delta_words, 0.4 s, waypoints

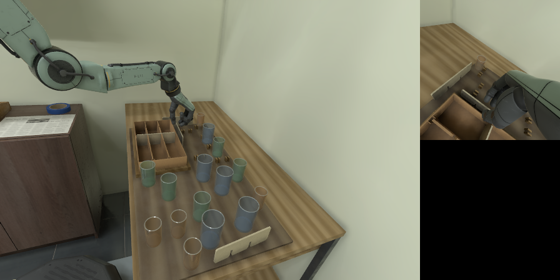R -109 427 882, -23 97 4, 88 20 43, 17, tips 19 38 148, 30 74 150, 8 74 150, -13 48 80. Base. Camera 1331, 5 50 86, 99 -10 0

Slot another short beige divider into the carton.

R right 8 down 8 away 5 cw 7 tipleft 1 open 1t500500500i500500500m500500500r500500499 B500500500
